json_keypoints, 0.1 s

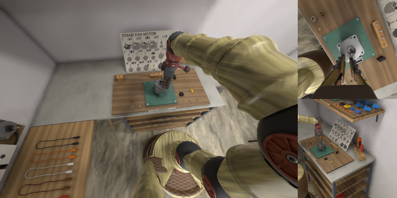R 431 95 153, 0 1 -100, 96 -29 -1, 14. Camera 38 194 677, 47 2 -88, 3 -100 0
{"arm": {"points": [431.1, 94.0, 273.4, 414.3, 99.9, 153.5, 447.2, 90.0, 153.3]}}

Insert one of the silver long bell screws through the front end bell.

{"arm": {"points": [431.3, 94.0, 277.4, 410.6, 101.2, 157.5, 451.0, 88.6, 157.3]}}
